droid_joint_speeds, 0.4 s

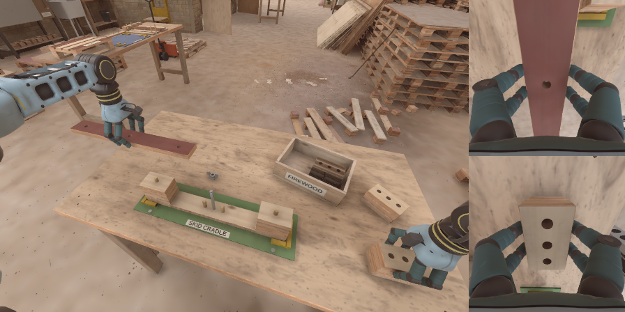R joints 94 99 -108 130 -99 80 39, 325 -378 59, 0 0 -100, -99 12 0, 51, tips 19 -33 130, 19 34 131, -19 34 131, -19 -34 131. L joints 110 47 -120 57 110 -85 -5, 575 419 166, 0 0 -100, -98 18 0, 51, tips 19 33 130, 19 -34 131, -19 -34 131, -19 33 131. Torso joints 710. Base. Camera 135 10 563, 70 9 -71, 13 -99 0

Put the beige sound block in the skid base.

[0.42, 0.05, 0.15, 0.08, 0.31, 0.48, 0.01, 0.67, 0.000, 0.000, 0.000, 0.000, 0.000, 0.000, 0.000, 0.000, 0.000, 0.000, 0.000, 0.000, 0.00, 0.00, 0.00, 0.00, 0.00, 0.00, 0.00, 0.67, 0.000, 0.000, 0.000, 0.000, 0.000, 0.000, 0.000, 0.000, 0.000, 0.000, 0.000, 0.000, 0.002, 0.000, 0.000, 0.000]
